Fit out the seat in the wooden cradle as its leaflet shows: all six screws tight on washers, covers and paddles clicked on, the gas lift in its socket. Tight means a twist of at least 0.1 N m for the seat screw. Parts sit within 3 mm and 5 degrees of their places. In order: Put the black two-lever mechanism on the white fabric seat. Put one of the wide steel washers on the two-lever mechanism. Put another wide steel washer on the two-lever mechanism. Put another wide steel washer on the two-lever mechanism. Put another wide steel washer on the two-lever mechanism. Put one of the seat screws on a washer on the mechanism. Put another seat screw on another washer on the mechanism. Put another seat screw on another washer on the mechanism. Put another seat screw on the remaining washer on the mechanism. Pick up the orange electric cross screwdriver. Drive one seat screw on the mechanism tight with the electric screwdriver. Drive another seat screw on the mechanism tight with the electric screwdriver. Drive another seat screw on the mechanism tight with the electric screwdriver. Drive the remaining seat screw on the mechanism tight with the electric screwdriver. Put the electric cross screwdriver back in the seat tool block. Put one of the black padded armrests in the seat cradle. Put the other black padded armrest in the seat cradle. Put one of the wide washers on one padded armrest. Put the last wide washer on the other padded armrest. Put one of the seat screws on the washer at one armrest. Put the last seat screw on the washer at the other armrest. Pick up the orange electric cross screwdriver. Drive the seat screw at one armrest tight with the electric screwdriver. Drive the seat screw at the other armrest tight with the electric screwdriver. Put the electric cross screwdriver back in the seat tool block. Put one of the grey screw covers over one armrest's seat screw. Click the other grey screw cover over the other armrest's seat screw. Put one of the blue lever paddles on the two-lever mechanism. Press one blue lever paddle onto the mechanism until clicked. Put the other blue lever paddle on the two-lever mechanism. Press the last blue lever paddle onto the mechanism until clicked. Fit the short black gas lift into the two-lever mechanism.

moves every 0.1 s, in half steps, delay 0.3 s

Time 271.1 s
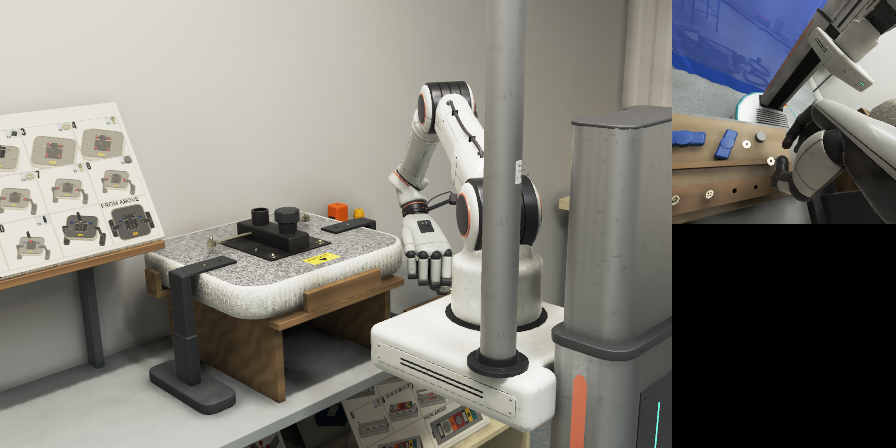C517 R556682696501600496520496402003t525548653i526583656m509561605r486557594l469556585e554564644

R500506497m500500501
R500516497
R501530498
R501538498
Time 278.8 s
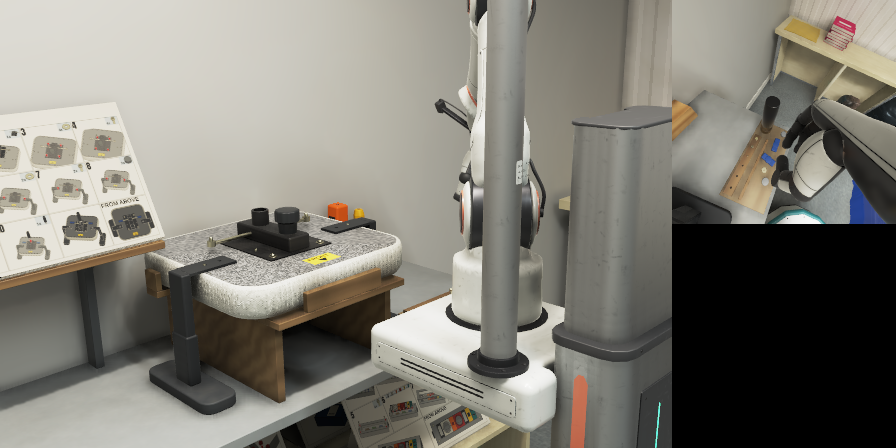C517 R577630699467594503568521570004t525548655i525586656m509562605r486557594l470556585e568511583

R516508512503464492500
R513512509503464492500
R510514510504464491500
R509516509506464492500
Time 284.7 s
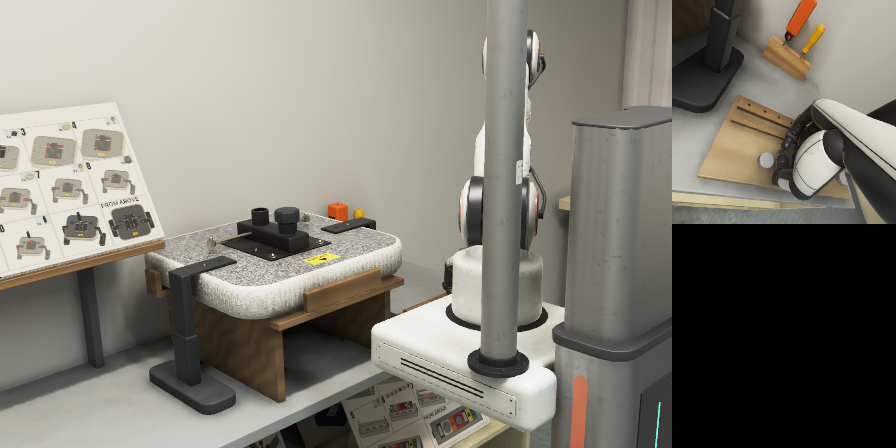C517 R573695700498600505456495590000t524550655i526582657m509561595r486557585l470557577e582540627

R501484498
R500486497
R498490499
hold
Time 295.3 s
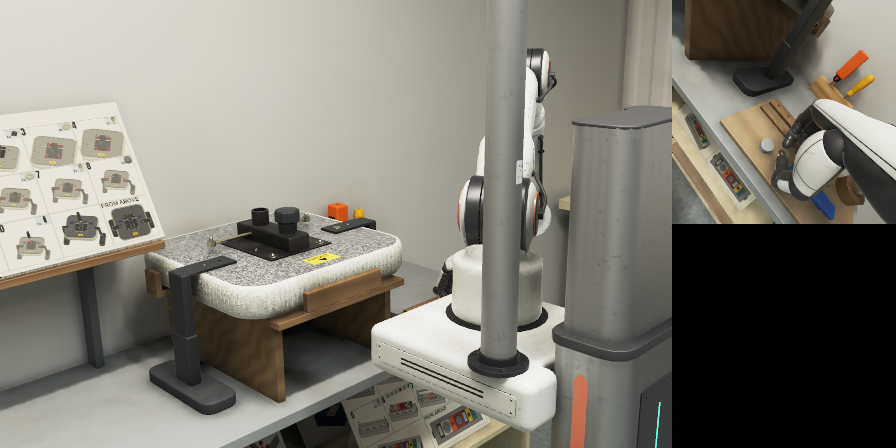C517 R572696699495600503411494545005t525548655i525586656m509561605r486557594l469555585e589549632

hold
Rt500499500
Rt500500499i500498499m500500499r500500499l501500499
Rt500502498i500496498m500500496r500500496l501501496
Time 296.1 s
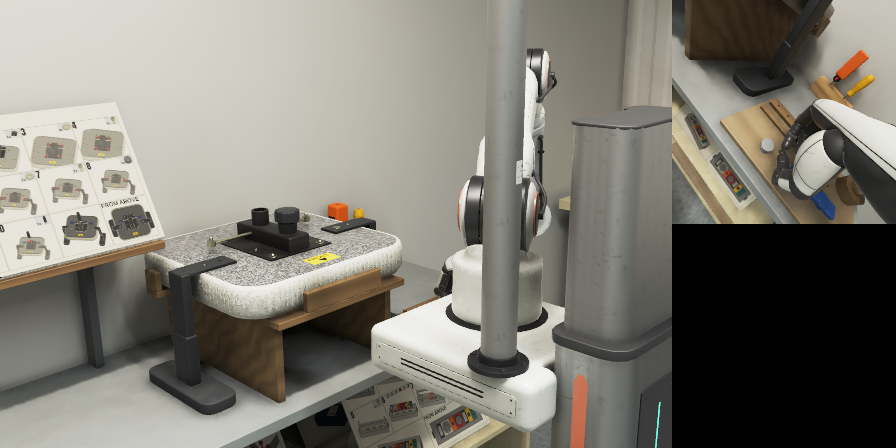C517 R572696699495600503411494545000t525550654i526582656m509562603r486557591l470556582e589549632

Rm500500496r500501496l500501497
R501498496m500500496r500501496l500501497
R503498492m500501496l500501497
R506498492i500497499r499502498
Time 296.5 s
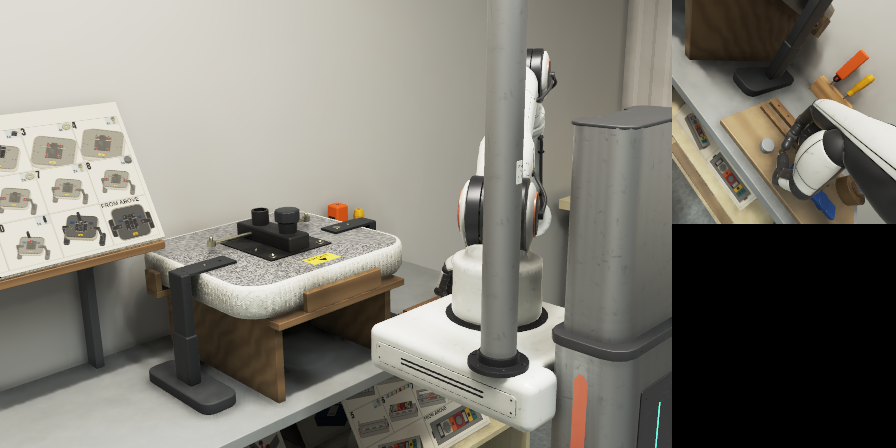C517 R572696699495600503411494545000t524551654i526581656m509562597r486557586l470557578e589549632

R507498490t500502500i500498500m500501498r499502498
R508498489t500498502i500502502m500500503r500501502l500499502
Rt499503502i500497502m500499514r500498512l501497510
Rm500499513
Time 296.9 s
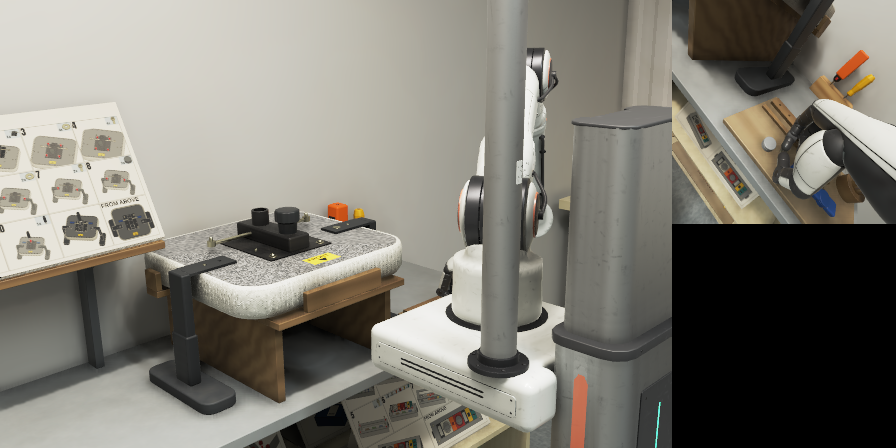C517 R574696698495600503411494545000t525554653i526578655m509563592r486559582l469558574e590548631

Rt500505500i500495500
Rt500501499i500499499
Rt501503498i501497498m500501498r500500498l500501499
Ri500498499m500500496r500500496l500500496
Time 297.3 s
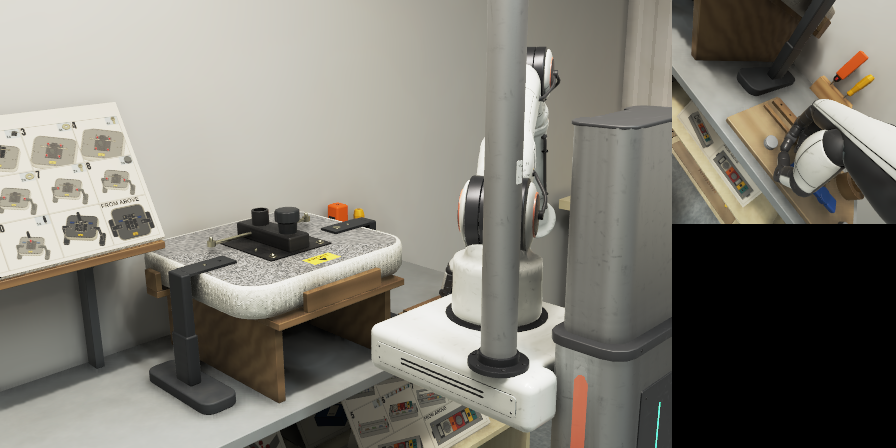C517 R574695697495600503411494545000t524556655i526576657m509561604r486557593l470555584e590548631

R498494499i500497499m500500495r500500496l501500496
R498488499i500498500m500500495r500500496l501501496
R500478497r500501496
R500464497m500500497l500501498
R500458497t500502499r500501498
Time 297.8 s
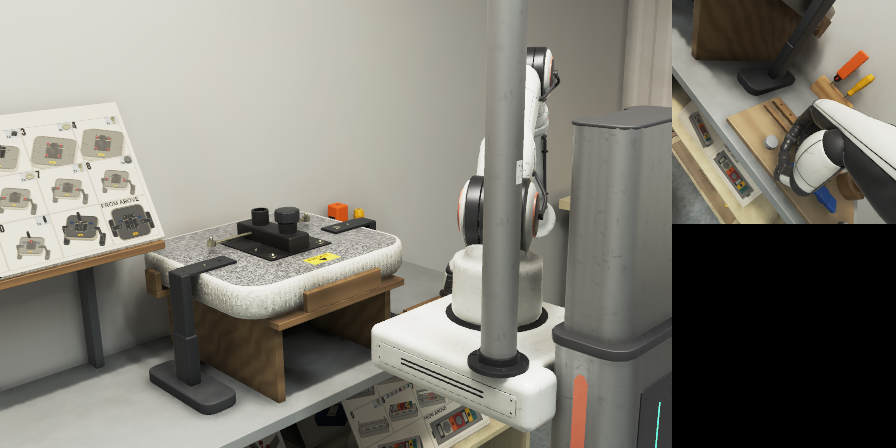C517 R574695697495600503411494545000t524557654i527575656m509562600r486557590l470555581e590547631

R498464499r500501499
R500478500
R500490497
Ri500499499
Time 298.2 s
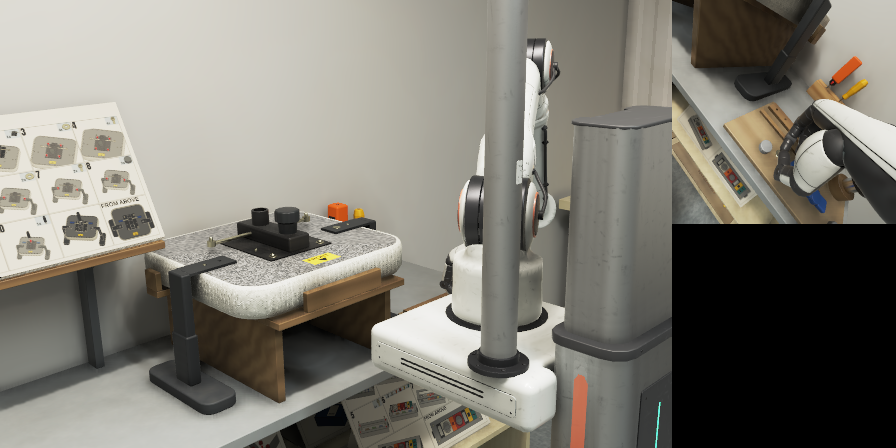C517 R574689697495600503411494545000t524557654i526575657m509562597r486558587l470557578e589543628

R498498499
Rt500501499
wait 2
R501498498498500499500t500497502i500503502m500500501r500500501l500500501
R501496498496500499500t498484510i497516509m499500503r500500503l500500502
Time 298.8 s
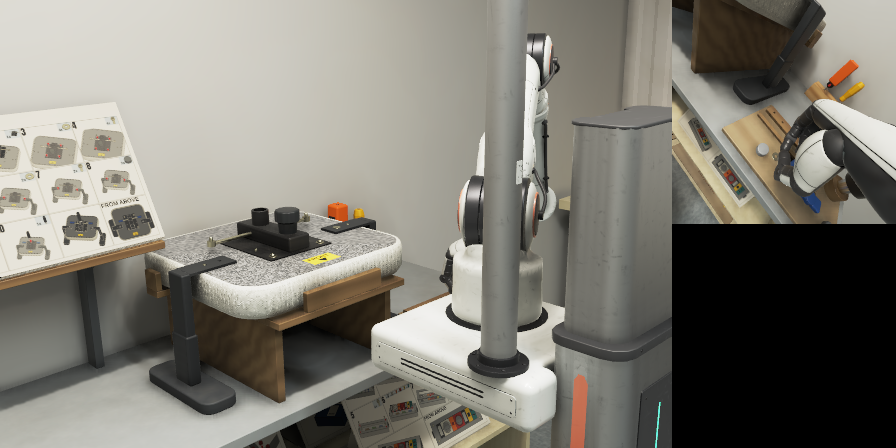C517 R574686697495600503411494545000t524557654i526575656m510562597r486558586l470557578e589541627

R504494498490502497500t498472513i495528512m499502505r500498505
R507494497483502496500t496472512i496526509m499502505r500498505l500500502
R507492497476502495500t496484505i497519506m500500503r500500503l500500502
R508490499472504495500t497494502m500499504r500501502l500500502
R510490497469504492500t499498500i500503501r500501502l500500502
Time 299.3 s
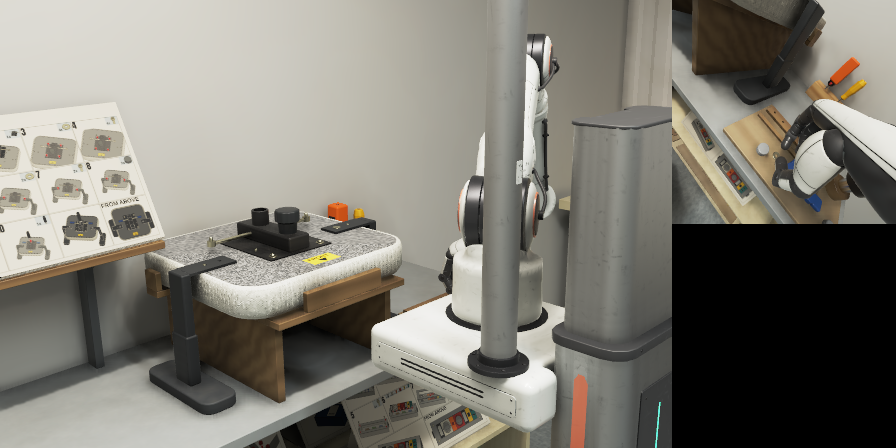C517 R575686696496600499411497546013t523542663i524591665m509562600r486558589l469557580e588542627

R511490495469504492500
R510492497473504493500t502498500l501499501
R508494499476502493500l501499501
R507494497482500494500l501499501
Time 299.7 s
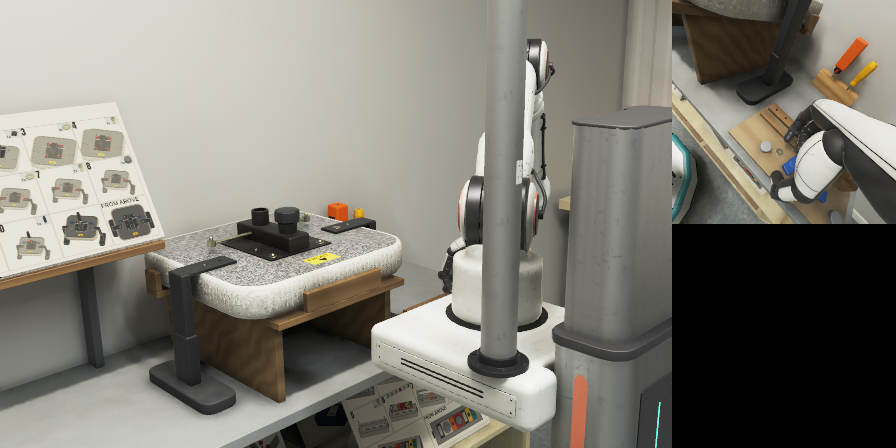C517 R577684695500597476413512547039t519525669i521609671m509562605r486557594l469557583e587546631

R504496498490500497500
R501496498496502499500l500500501
hold
R500498497
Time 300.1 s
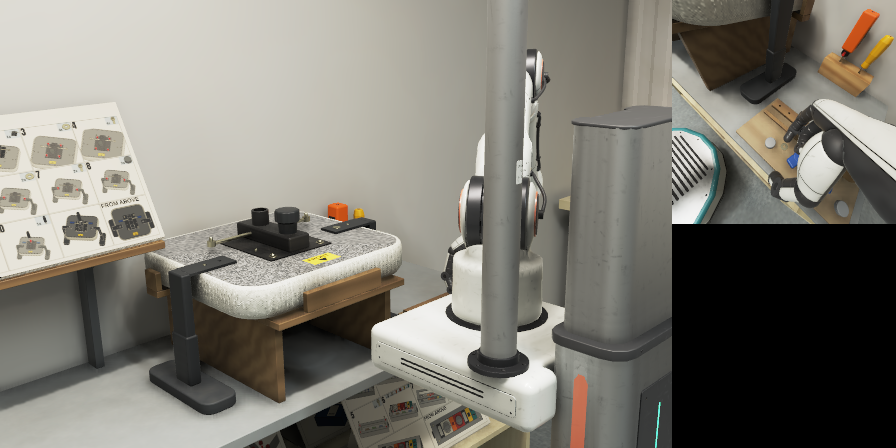C517 R579682694504592461414523546041t521524669i521609670m509562605r486557594l470556584e586549633

hold
hold
R500506497
R500516497
R500524500
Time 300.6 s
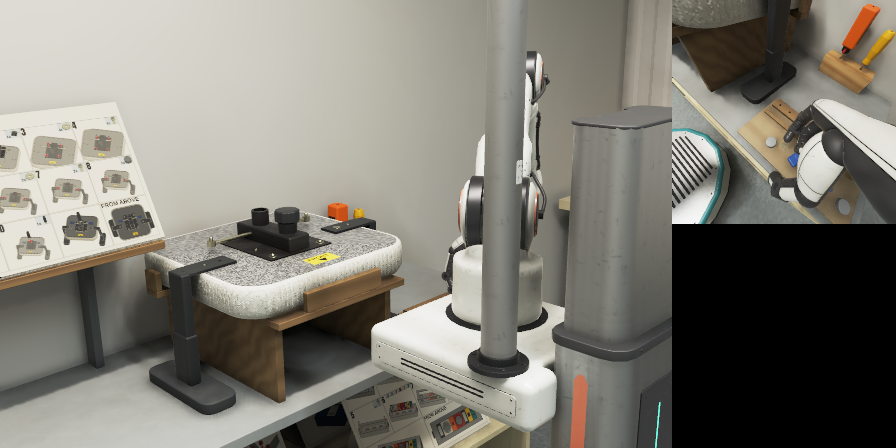C517 R580682694504591460414524546041t521524669i521609670m509562605r486557594l470556585e586550634

R500528500
R500524497
R500514497
R500506497
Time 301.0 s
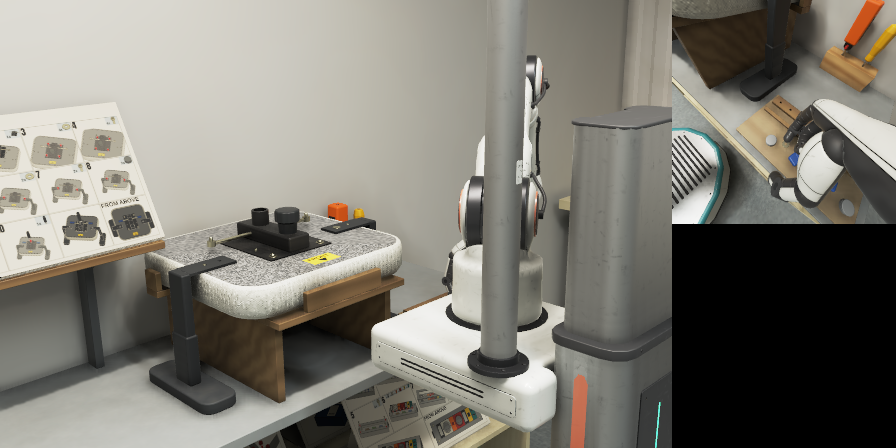C517 R580687694504591459414524546041t521524669i521609670m509562605r486557594l470556585e587553636

hold
R507502490
R517502483
R522502476i499500501
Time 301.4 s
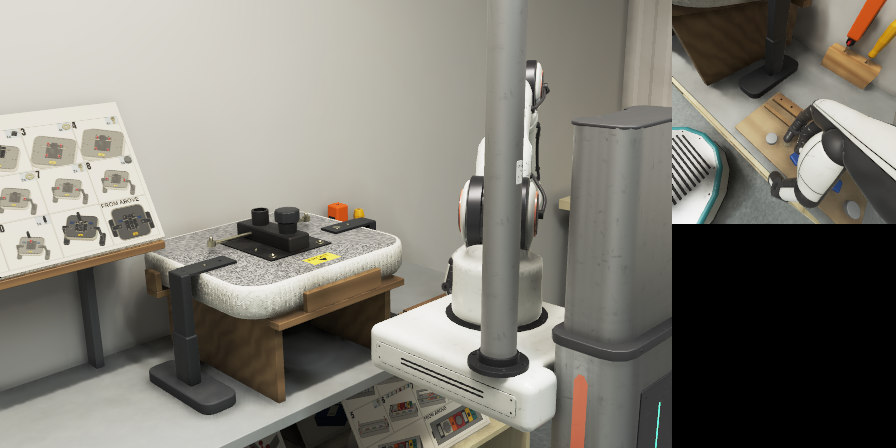C517 R579689694504591460414524546040t521524669i522608670m509562605r486557594l470556585e587554636

R523502475
R518502478
hold
R503496492497498498500i500497500
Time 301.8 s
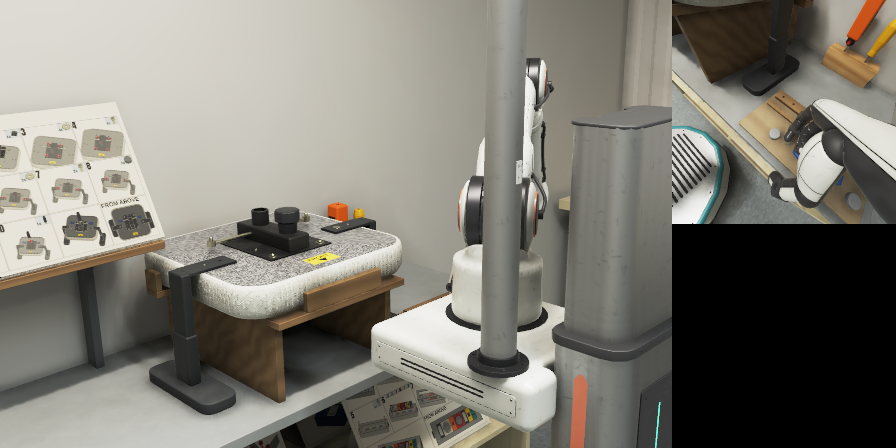C517 R583689691503592460414523546042t521524669i521611671m509562605r486557594l470556585e589553635

R501486496i500497500
R500476497i501498500
R497468498i501500500
R498476499
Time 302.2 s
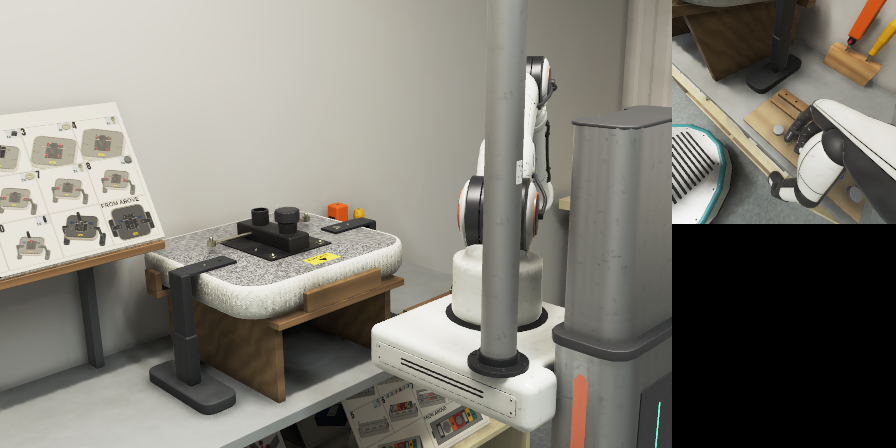C517 R585688689504591460414524545041t521524669i521609671m509562605r486557594l470556585e590552634

R500488500
hold
hold
R497498498504500501500t500501499i500499498
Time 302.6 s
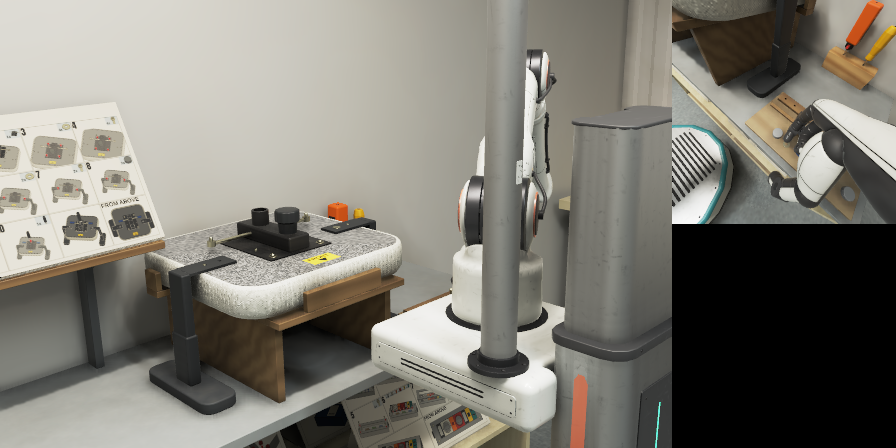C517 R585684689504591459414524545040t521524669i522609671m509562605r486557594l470556585e589549632

R493498500509500501500t501506490i501494488
R488498504518498503500t503512486i502489486
R484498506527498504500t503511488i502490490
R480498508533498506500t502510494i502490496
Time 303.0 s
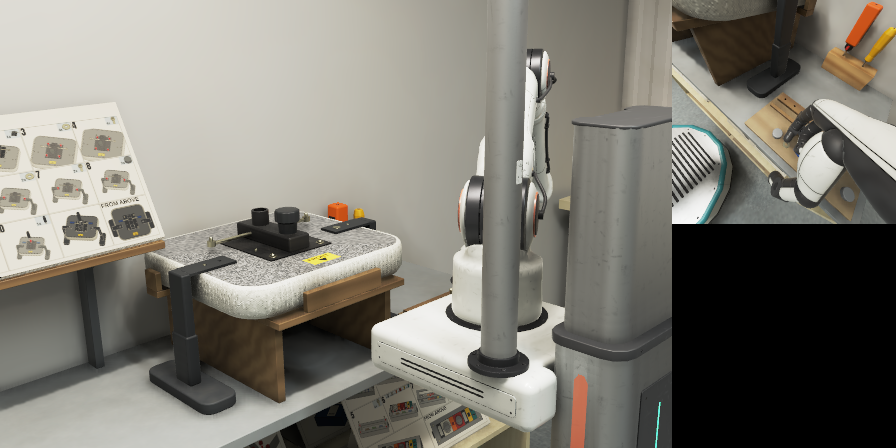C517 R584684689504592461414523546039t521525668i522608669m509562605r486557594l470556585e589549632

R479500509537498507500i501490499
R480500508535496506500t500504500i501493500
R482500504531498505500t500503500i500495500
R488500504524498505500t500506500i500496500
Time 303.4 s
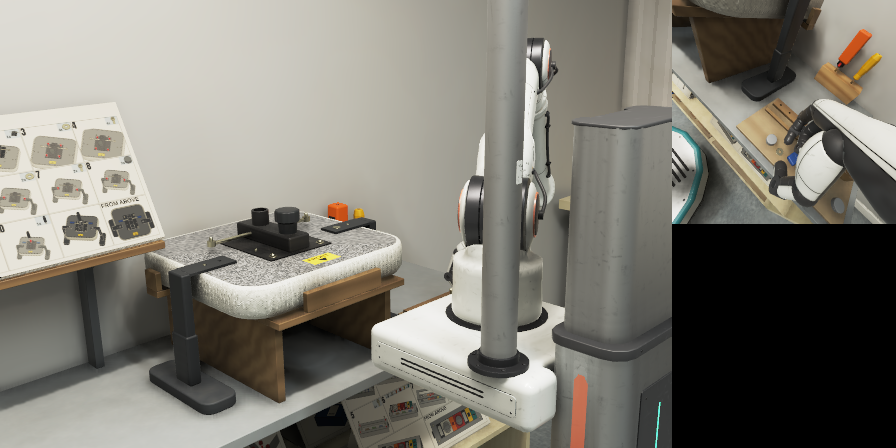C517 R580684692501598480413510548018t524538655i524594656m509562605r486557594l470556585e588543629

R492500501515500503500t500498499i500498499r500500499
R497498500506500502500t500501499i501496498m500500497r500500496l501500497
R498498499t500502500i500498500m500500501r499500500l501500500
Rt500505501m500500501r500500501
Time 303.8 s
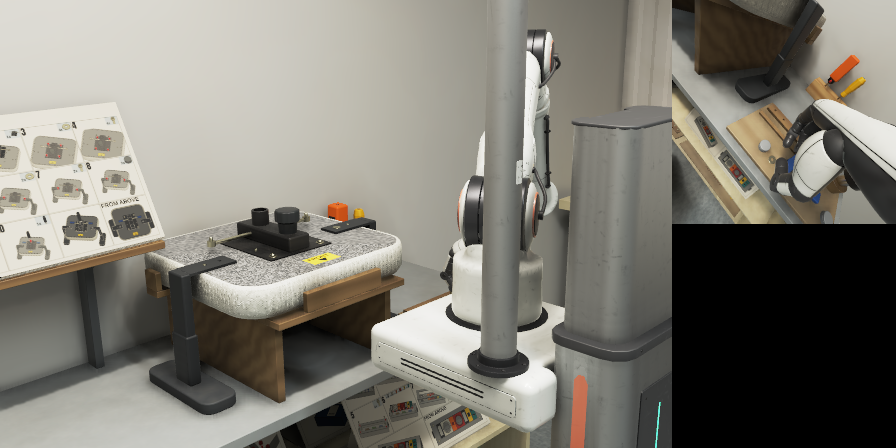C517 R577684695497600502412497547010t524544654i525588657m509562605r486557594l470556585e589539625

Rt500501501i499501501r500500502
R500500497t500502499i500497499m500500499r500500499l500500499
R500506497t500499500i500499500m500500501r499500500l500499500
R498516499t500502499i500497499m500500499r500500499l500500499
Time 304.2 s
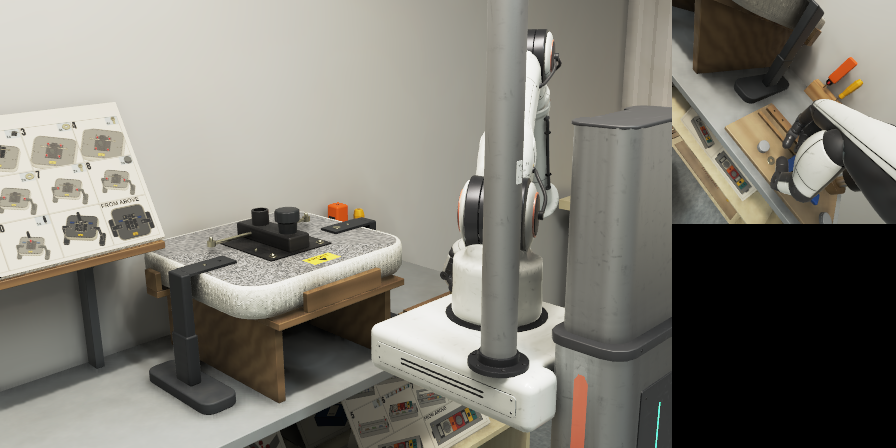C517 R576684695497600502412496547007t524546655i525586657m509562605r486557594l470556585e589539625

R498528499t500502500i500501500m500500501r500500501l500500501
R500538497t500502500i500498499r501500500l501500500
R500538497t500501501i500501501r500500501l500500501
R500530497
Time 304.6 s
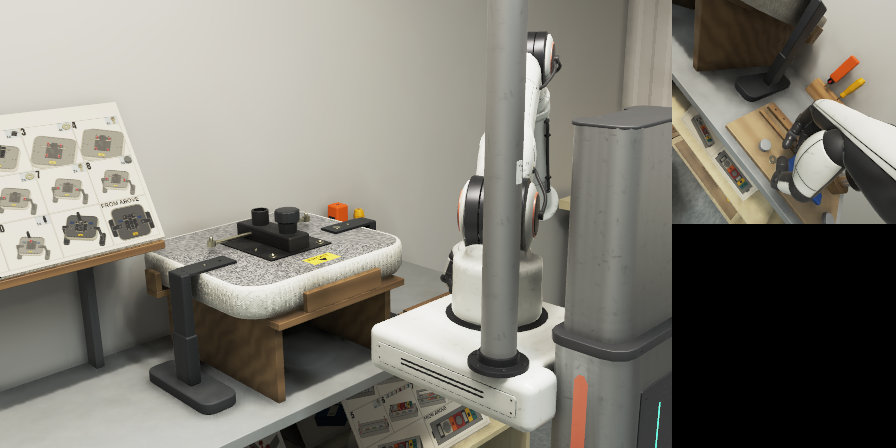C517 R576687695497600502412496547005t524546654i525585656m509561604r486557593l470555584e589541626

R498518499
R498510499
R500504497i500499499l501500500
hold
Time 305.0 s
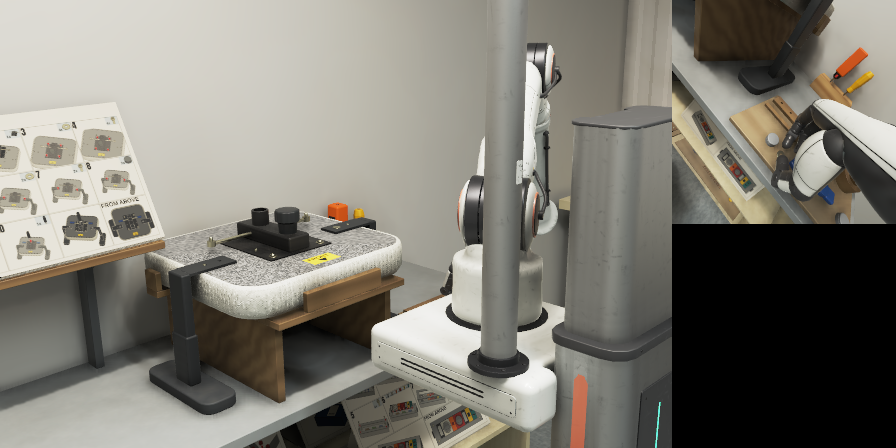C517 R576695695497600501412496547004t524548655i525586657m509561605r486557594l469555585e591546630

R500500497
hold
Rt500502500i500497500
Rt500505500i500495500
hold
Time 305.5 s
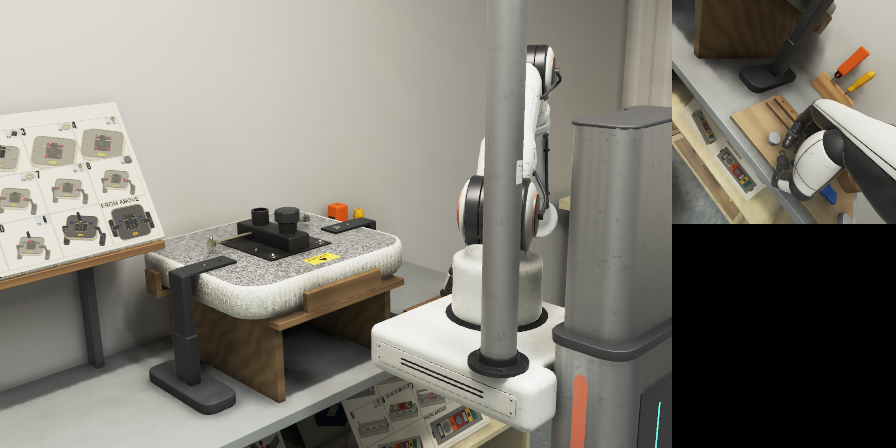C517 R576696695497600502412496547004t524548655i525586656m509561605r486557594l470555585e591547630

Rt500504500i500495500
Rt500500499i500499499
R501502498t501502498i501497498m500500498r500500497l500500497
Rm500500495r500500496l501500496
Rt501503499i501496499r500500496
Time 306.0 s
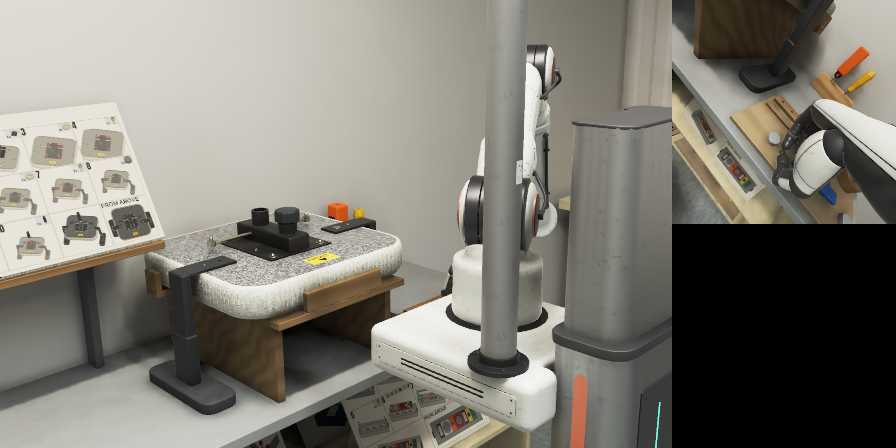C517 R576696695497600502412496547000t524551655i525583657m509561605r486557594l470555585e591547630

Rt500503499m500500495r500500496l501501496
Ri500496499m500500496r500500496
Rm500500496r500500496l500501497
R498498499m500500496r500501496l500501497
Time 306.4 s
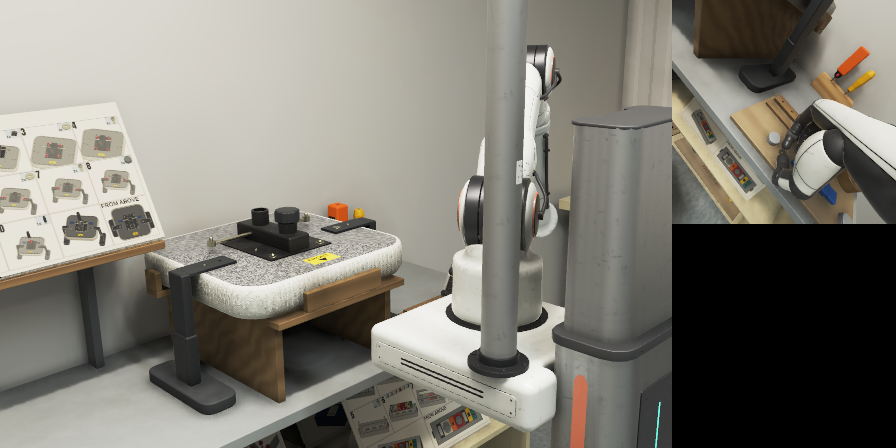C517 R576696695497600502412496547000t525551654i526583656m509561600r486557590l470556581e591547630

R500490500m500500496r500501496l500501497
R500482497
R498474496m500501497r499502498l500501498
R493466495500502500500
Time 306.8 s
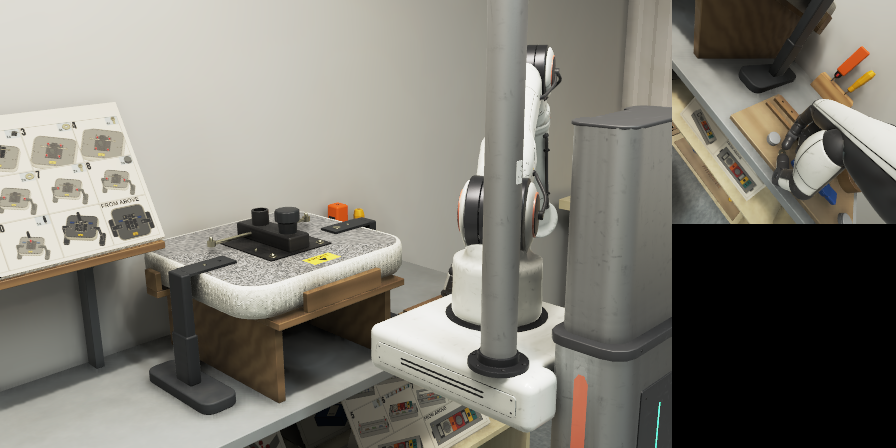C517 R576696695497600502412496547000t524551655i526582657m509562595r486557585l470557577e591546630

R478450489500506500500
R463434483500508500500m500501500r500501499
R450422477500510500500
R441416473500512500500
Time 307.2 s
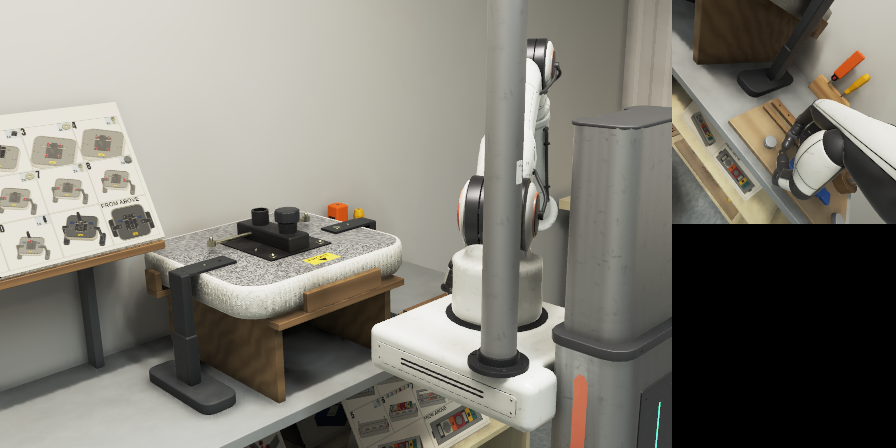C517 R576691695497600502412496547000t524551655i526582657m509562592r486559582l469558574e590543628

R437412472499514502500
R435414471499514502500
R435418471499512502500
R432418468500512503500
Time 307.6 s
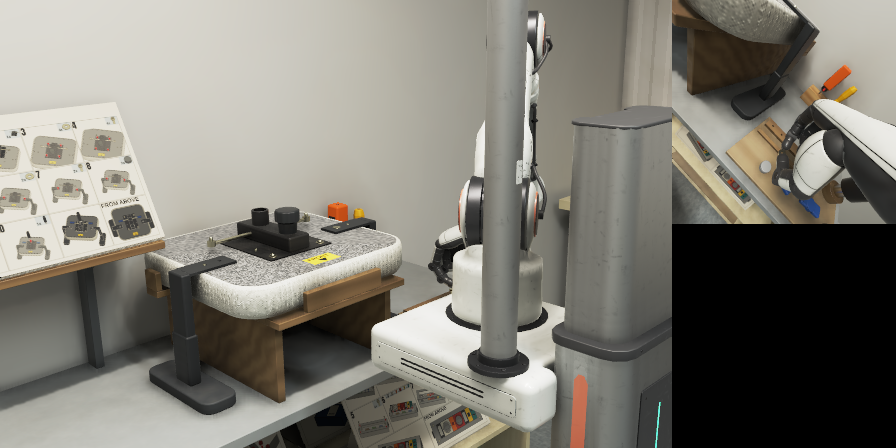C517 R564672690497600503417496555001t524551655i526582657m509563592r486560582l469558574e578525612

R430418470500512503500
R429420469499512502500
R427420468499512502500
R427422468500510500500
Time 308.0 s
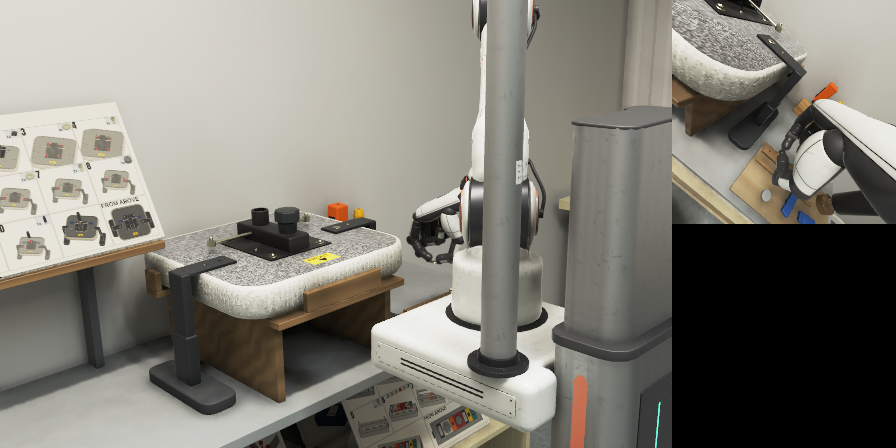C517 R550654683497600504423495564001t524551655i526582657m509563592r486560582l469558574e569514593

R424426468500506500500
R423428470499502502500
R422432469
R420434468
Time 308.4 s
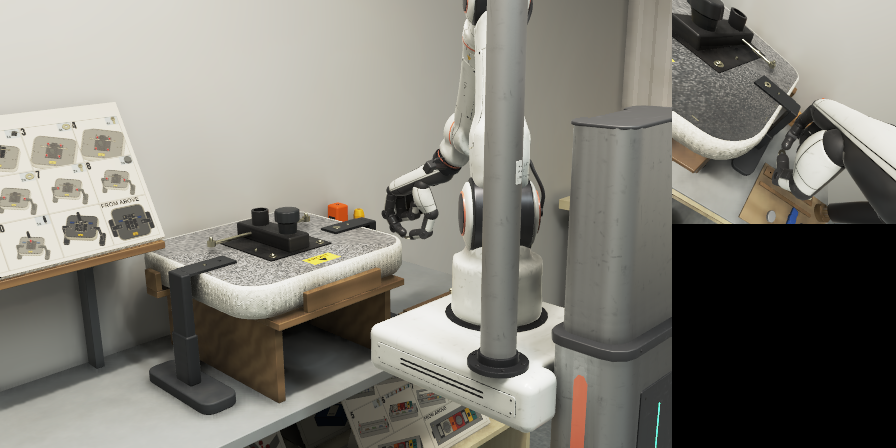C517 R534637676497600505429495570001t524551655i526582657m509563592r486560582l469558574e564509572

R417436465
R414440466
R411446463
R409454462
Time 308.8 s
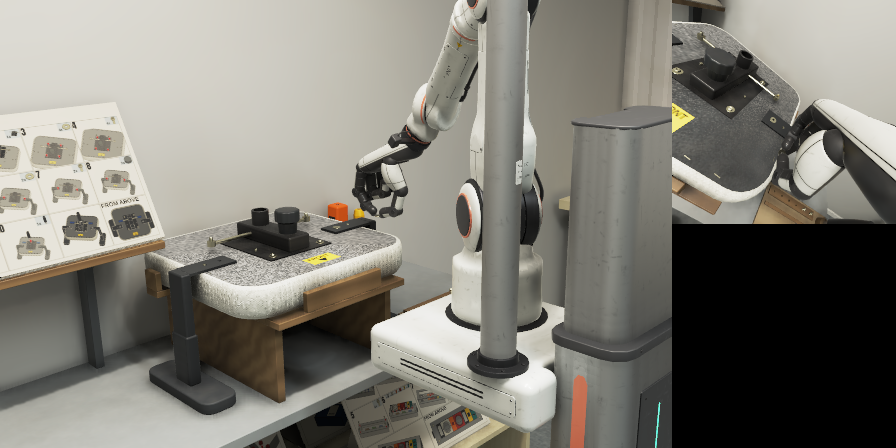C517 R516623668497600504429495570001t524551655i526582657m509563592r486560582l469558574e565508558

R405460462
R404470459
R401480456
R400490454
